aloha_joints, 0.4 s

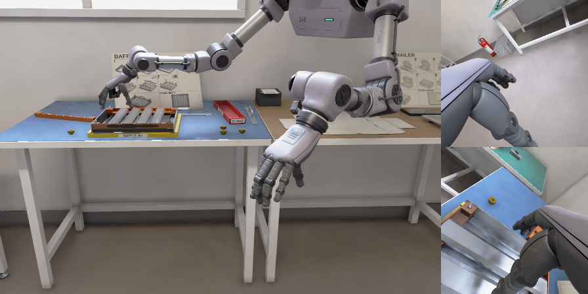R joints 37 22 55 5 -58 21, 640 -524 871, 0 0 -100, 87 -50 0, 96, tips 15 -12 123, 26 105 125, 5 106 125, -11 41 68, -27 37 61. L joints 22 22 84 23 -70 -2, 594 424 885, 0 0 -100, -100 0 0, 96, tips 15 12 123, 26 -105 124, 5 -106 125, -16 -106 122, -40 -102 103. Torso joints 480. Base. Camera 1065 931 1225, -51 -79 -34, -84 54 1
[0.387, 0.390, 1.471, 0.402, -1.220, -0.040, 1.00, 0.015, 0.012, 0.123, 0.026, -0.105, 0.124, 0.005, -0.106, 0.125, -0.016, -0.106, 0.122, -0.040, -0.102, 0.103, 0.642, 0.380, 0.956, 0.089, -1.019, 0.359, 1.00, 0.015, -0.012, 0.123, 0.026, 0.105, 0.125, 0.005, 0.106, 0.125, -0.011, 0.041, 0.068, -0.027, 0.037, 0.061, 0.480, 0.000, 0.000, 0.000]

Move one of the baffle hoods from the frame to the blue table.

[0.388, 0.390, 1.471, 0.402, -1.220, -0.040, 1.00, 0.015, 0.012, 0.123, 0.026, -0.105, 0.124, 0.005, -0.106, 0.125, -0.016, -0.106, 0.122, -0.040, -0.102, 0.103, 0.651, 0.371, 0.919, 0.081, -0.990, 0.359, 0.86, 0.015, 0.000, 0.124, 0.025, 0.095, 0.126, 0.005, 0.096, 0.125, -0.011, 0.040, 0.066, -0.027, 0.037, 0.060, 0.480, 0.000, 0.000, 0.000]
